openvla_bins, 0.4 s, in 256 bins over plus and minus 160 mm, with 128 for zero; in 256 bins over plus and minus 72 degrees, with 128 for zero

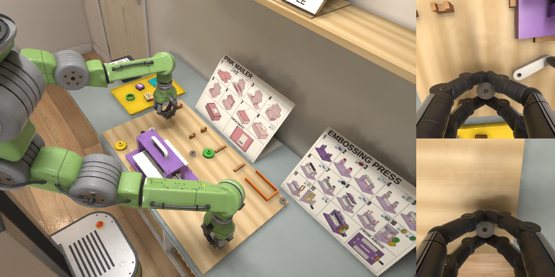R 24 315 847, -9 67 74, 64 61 -47, 0, tips 19 -7 146, 18 5 146, -18 5 146, -18 -6 146. L -183 -108 1154, -9 66 75, -85 34 -40, 0, tips 19 5 146, 18 -6 146, -18 -5 146, -18 6 146. Base. Camera 895, 9 -66 -74

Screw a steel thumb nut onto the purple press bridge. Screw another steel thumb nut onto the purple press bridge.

120 57 144 128 123 123 0 128 128 128 128 127 128 128 128 128 128 128 128 110 133 66 132 100 97 0 128 128 128 128 128 128 128 128 128 128 128 128 128 128 128
